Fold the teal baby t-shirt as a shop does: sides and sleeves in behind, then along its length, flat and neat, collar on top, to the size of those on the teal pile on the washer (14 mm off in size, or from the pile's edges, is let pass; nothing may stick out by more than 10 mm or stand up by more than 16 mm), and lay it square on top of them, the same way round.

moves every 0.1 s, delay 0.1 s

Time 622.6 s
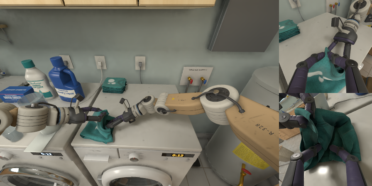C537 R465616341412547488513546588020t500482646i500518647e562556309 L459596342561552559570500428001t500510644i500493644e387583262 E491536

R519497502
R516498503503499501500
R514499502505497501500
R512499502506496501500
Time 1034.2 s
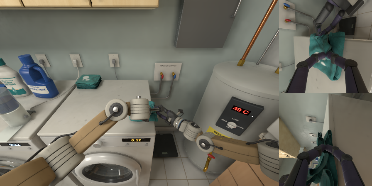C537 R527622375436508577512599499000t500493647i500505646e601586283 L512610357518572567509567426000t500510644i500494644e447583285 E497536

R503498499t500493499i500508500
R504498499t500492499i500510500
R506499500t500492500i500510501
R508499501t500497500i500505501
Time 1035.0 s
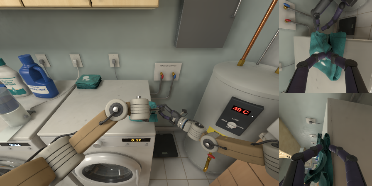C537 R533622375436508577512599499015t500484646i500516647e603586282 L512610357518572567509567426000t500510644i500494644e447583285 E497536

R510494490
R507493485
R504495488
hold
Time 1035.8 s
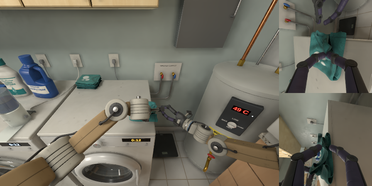C537 R537621370435508576513599501017t500483646i500517647e609584278 L512610357518572567509567426000t500510644i500494644e447583285 E497536

R496502484506493496500
R495501486506493496500
R494501487506492495500
R493500488506492496500
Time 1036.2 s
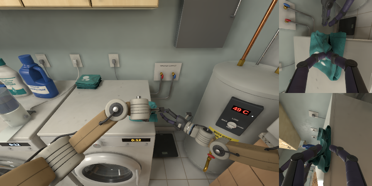C537 R535622365429506570517598509017t500483646i500517647e610584277 L512610357518572567509567426000t500510644i500494644e447583285 E497536

R492499490504495497500
R491499491
R490499492
R489499493
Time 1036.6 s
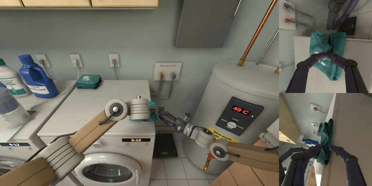C537 R532623361425506566520597514017t500483646i500517647e611584278 L512610357518572567509567426000t500510644i500494644e447583285 E497536

R489499495
R490498497
R492498498
R493498499i500499500
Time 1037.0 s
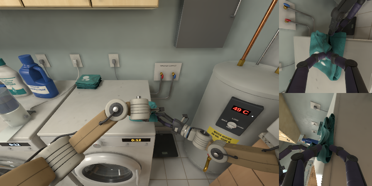C537 R528623360425506566520597514017t500483646i500517647e609585278 L512610357518572567509567426000t500510644i500494644e447583285 E497536

R495499499t500505498i500492497
R497499499t500511496i500483493
Rt500515494i500478490
Rt500513494i500481491
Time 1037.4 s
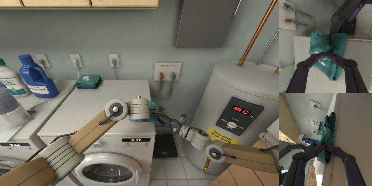C537 R526623360425506566520597514000t500490643i500507643e608585278 L512610357518572567509567426000t500510644i500494644e447583285 E497536

Rt500513494i500481491
R500498499t500514494i500481490
R500497499i500480490
R500497499t500515493
R500497499
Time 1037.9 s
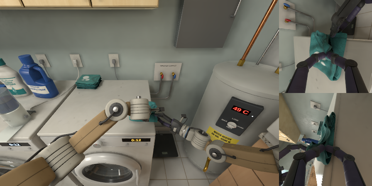C537 R527623360425506566520597514000t500491644i500506643e608585278 L512610357518572567509567426000t500510644i500494644e447583285 E497536

R500497499i500479489
hold
hold
R499498499
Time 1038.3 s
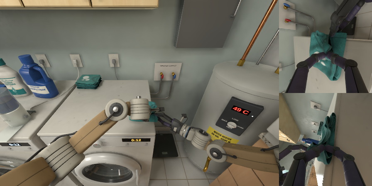C537 R527622360425506566520597514000t500490644i500506644e609585278 L512610357518572567509567426000t500510644i500494644e447583285 E497536

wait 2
R499498501 L499498500
R499497503 L499498501
R499497504 L500498501
R499498504 L500499501
R499498504 L500499501
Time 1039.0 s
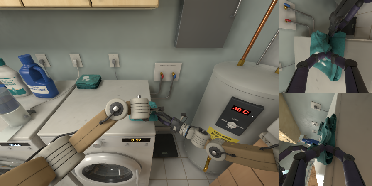C537 R527622361425506566520597515000t500490644i500506644e608585279 L512610358518572567509567426000t500510644i500494644e447583286 E497536

R499498505 L499498501
R499498505 L499498501
R499498504 L500498501
R499498504 L500498501
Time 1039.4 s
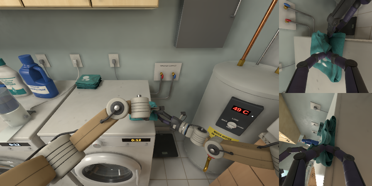C537 R527622364425506566520597514000t500490644i500506644e607585280 L512610359518572567509567426000t500510644i500494644e447582286 E497536

R499498504 L500498501
R499498505 L500498502
R499498505
R499498504 L499498501
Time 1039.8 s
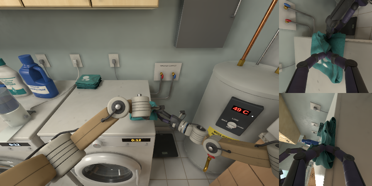C537 R527622366425506566520597514000t500490644i500506644e605585281 L513610360518572567509567426000t500510644i500494644e448581287 E497536

R498498504 L499499501
R498499504 L500499502
R498499504 L500498501
hold
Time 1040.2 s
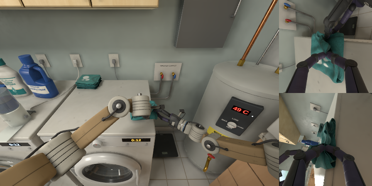C537 R526622368425506566520597515000t500490644i500506644e604585282 L513610361518572567509567426000t500510644i500494644e448580287 E497536

R499498500 L499498499
hold
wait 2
L501500499
L503501499
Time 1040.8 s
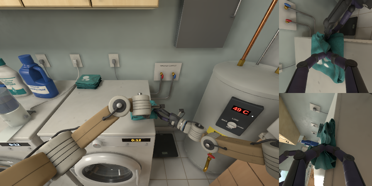C537 R526622369425506566520597514000t500490644i500506644e603585282 L513610361518572567509567426000t500510644i500494644e448580287 E497536

L504502499
L504502499
L503502499
L503502498
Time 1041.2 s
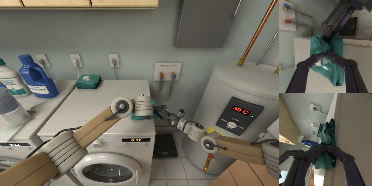C537 R526622369425506566520597514000t500490644i500506644e603585282 L515611362518572567509567426000t500510644i500494644e450579287 E497536

L502503497
L502504496
L502504496
L502503495
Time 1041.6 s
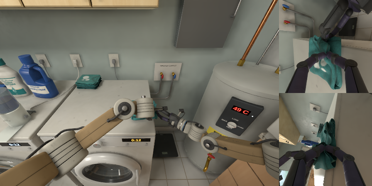C537 R526622369425506566520597514000t500490644i500506644e603585282 L517613361518572567509567426000t500510644i500494644e450579287 E497536

L502503495
L501502495
L501502495
L500502495
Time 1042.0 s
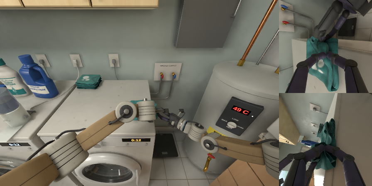C537 R526622369425506566520597514000t500490644i500506644e603585282 L518615359518572567509567426000t500510644i500494644e450580286 E497536

L500502495
L500501494
hold
L499499498
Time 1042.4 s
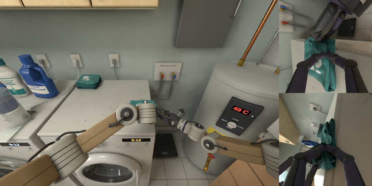C537 R526622369425506566520597514000t500490644i500506644e603585282 L518616358518572567509567426000t500510644i500494644e450581286 E497536

hold
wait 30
R499499499 L499499498
R499500500 L499500498
R499501500 L500501497
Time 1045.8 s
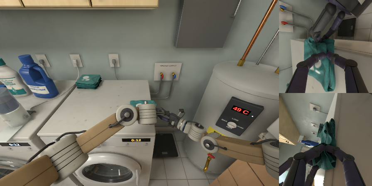C537 R526622369425506566520597514000t500490644i500506644e603585282 L518617357518572567509567426000t500510644i500494644e450581286 E497536

R499500500
R501498499t500510495i500486493
R502497498t500501499i500499499
R504498498t500494502i500508503
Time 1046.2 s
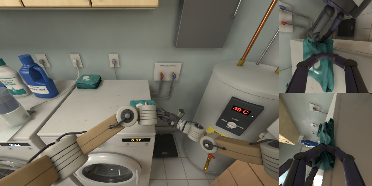C537 R527623369425506566520597514000t500490644i500506644e602586282 L519617357518572567509567426000t500510644i500494644e450581285 E497536

R505499499t500493502i500510503
R506499500i500510503
R507499500i500504501
R510497500
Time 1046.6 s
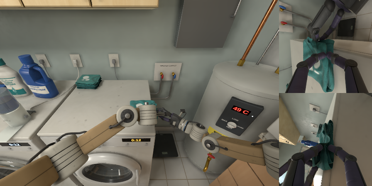C537 R529623369425506566520597514016t500484646i500516647e604585281 L519617357518572567509567426000t500510644i500494644e450581285 E497536

R511495501t500498500i500502500
R511492504
R509489507t500497500i500503500
R506488510
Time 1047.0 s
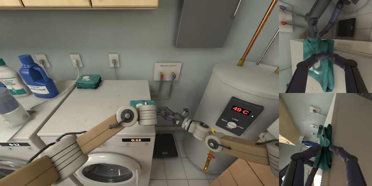C537 R534621371425506566520597514020t500482646i500518647e606583281 L519617357518572567509567426000t500510644i500494644e450581286 E497536

R503490511
R500493507t500499500
hold
hold
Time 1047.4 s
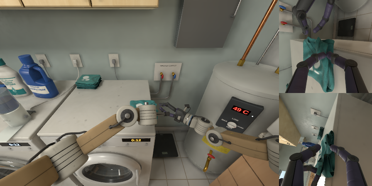C537 R535618375425506566520597514023t500480646i500519647e605582283 L519617357518572567509567426000t500510644i500494644e450581285 E497536

hold
hold
hold
R496498501498503499500t500501500
R493498504495505499500
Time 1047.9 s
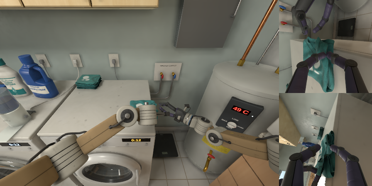C537 R535618375426507567521597513023t500480646i500519647e605582283 L519617357518572567509567426000t500510644i500494644e450581285 E497536

R492498506494506498500
R492498506494506498500
R492498505494505498500
R492497505495505498500t500501500i500497499
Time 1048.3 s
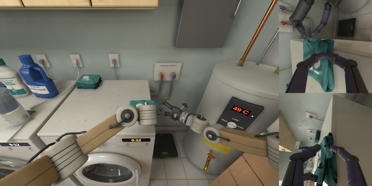C537 R533619378431513572523597504022t500480646i500519647e605580284 L519617357518572567509567426000t500510644i500494644e450581285 E497536

R492497504i500499500
R492498503499502499500t500501500i500499500
R494499502t500505498i500492497
Rt500503500i500497500
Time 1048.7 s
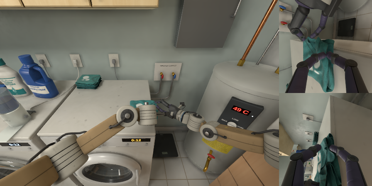C537 R530618380435517574525597500020t500482646i500518647e603579286 L519617357518572567509567426000t500510644i500494644e450581285 E497536

Rt500506498i500491497
Rt500501501i500500501
Rt500503499i500494498
Rt500502501i500499502
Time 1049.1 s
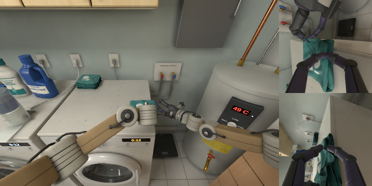C537 R529619380435517574525597499009t500486645i500512645e602579286 L519617357518572567509567426000t500510644i500494644e450581285 E497536

Rt500503501i500498502
Rt500503501i500498501
Rt500504500i500495500
Rt500505500i500495500
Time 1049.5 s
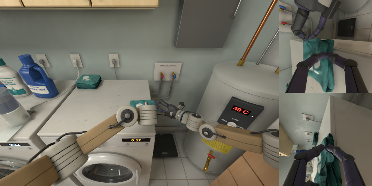C537 R529619380435517574525597499001t500491646i500508647e602579286 L519617357518572567509567426000t500510644i500494644e450581285 E497536

Rt500505500i500495500
Rt500506499i500494499
Rt500505499i500495499
Rt500510495i500485493
Rt500518491i500475486
Rt500523487i500468480
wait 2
R500498498
hold
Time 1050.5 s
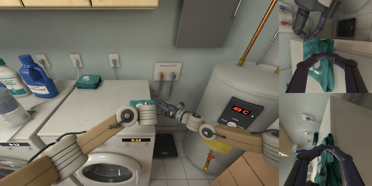C537 R529619380435517574525597499000t500492647i500507648e603579286 L519617357518572567509567426000t500510644i500494644e450581285 E497536

hold
R499498499
Re496497503
hold
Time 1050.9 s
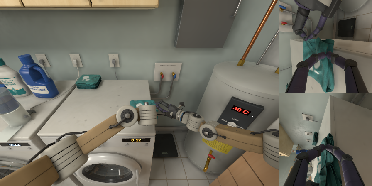C537 R530619380435517574525597499000t500492647i500507648e603579286 L519617357518572567509567426000t500510644i500494644e450581285 E497536

hold
hold
hold
R499495500
R499493501 L499496498
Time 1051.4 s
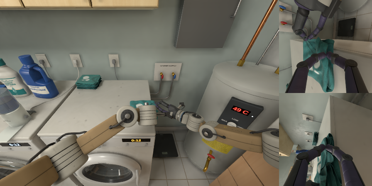C537 R530619380435517574525597499000t500492647i500507648e602579287 L519618357518572567509567426000t500510644i500494644e450582285 E497536

R499493502
R499494502 L498497498
R498496503 L498498498
R498497503 L499498497
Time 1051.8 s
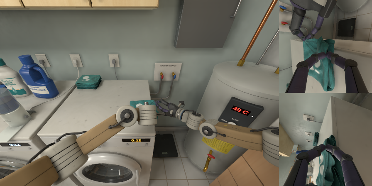C537 R529617382435517574525597499000t500492647i500507648e602578288 L518617357518572567509567426000t500510644i500494644e450582285 E497536

R498498504
R499498505500500500500 L499498497
R498498505 L499498497
R498498504 L499499497
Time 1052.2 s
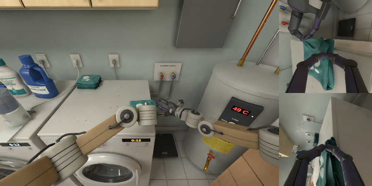C537 R529617384435517574525597499000t500492647i500507648e600578288 L518617356518572567509567426000t500510644i500494644e450582285 E497536

R498499503 L499499497
R499499502 L499499497
R498500501
R498500501 L499500498
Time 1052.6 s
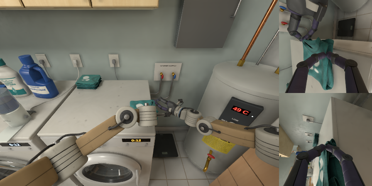C537 R529617386435517574525597499000t500492647i500507648e598578289 L519617356518572567509567426000t500510644i500494644e450582285 E497536

R499502500 L499501498
R500503499 L499501498
L499500499
R499499499
